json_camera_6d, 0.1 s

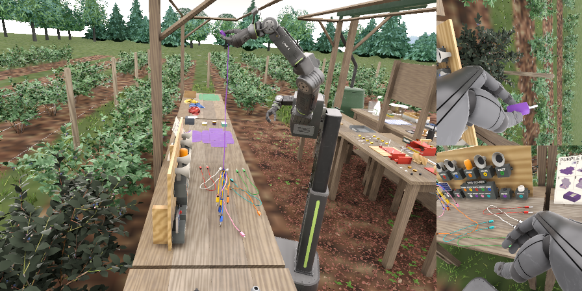R 416 -198 2176, 12 88 -46, -99 13 -1, 21, tips 12 23 105, 18 56 105, 3 57 105, -10 57 102, -23 58 92. L 28 -491 1255, -76 -37 53, 52 -84 17, 2, tips 14 -29 104, 14 -49 106, 5 -38 52, -8 -36 47, -18 -35 43. Base. Camera 1739, 5 -93 -35
{"right": {"position": [0.416, -0.198, 2.176], "rotation": [-0.049, -0.455, -0.889, -0.991, 0.132, -0.013], "gripper": 0.021, "thumb": [0.012, 0.023, 0.105], "index": [0.018, 0.056, 0.105], "middle": [0.003, 0.057, 0.105], "ring": [-0.010, 0.057, 0.102], "little": [-0.023, 0.058, 0.092]}, "left": {"position": [0.028, -0.491, 1.255], "rotation": [-0.383, -0.406, -0.830, 0.519, -0.838, 0.171], "gripper": 0.002, "thumb": [0.014, -0.029, 0.104], "index": [0.014, -0.049, 0.106], "middle": [0.005, -0.038, 0.052], "ring": [-0.008, -0.036, 0.047], "little": [-0.018, -0.035, 0.043]}, "base": [0.000, 0.000, 0.000]}

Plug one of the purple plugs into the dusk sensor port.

{"right": {"position": [0.416, -0.198, 2.176], "rotation": [-0.049, -0.456, -0.889, -0.991, 0.132, -0.013], "gripper": 0.021, "thumb": [0.012, 0.022, 0.105], "index": [0.018, 0.056, 0.105], "middle": [0.003, 0.057, 0.105], "ring": [-0.010, 0.057, 0.102], "little": [-0.023, 0.058, 0.092]}, "left": {"position": [0.028, -0.491, 1.255], "rotation": [-0.383, -0.406, -0.830, 0.518, -0.838, 0.171], "gripper": 0.000, "thumb": [0.019, -0.049, 0.096], "index": [0.018, -0.027, 0.095], "middle": [0.005, -0.038, 0.052], "ring": [-0.009, -0.035, 0.047], "little": [-0.018, -0.035, 0.043]}, "base": [0.000, 0.000, 0.000]}
